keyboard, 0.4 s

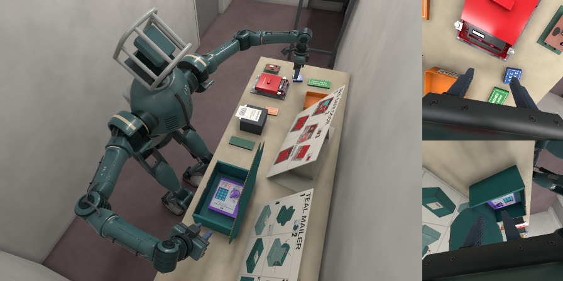R -80 857 264, 39 75 54, -81 1 58, 35. L 397 925 1118, -1 100 -2, 18 2 98, 72. Base. Camera 1833, -5 80 59, 100 6 0

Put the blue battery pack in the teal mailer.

L> d35 f6 w54 q4
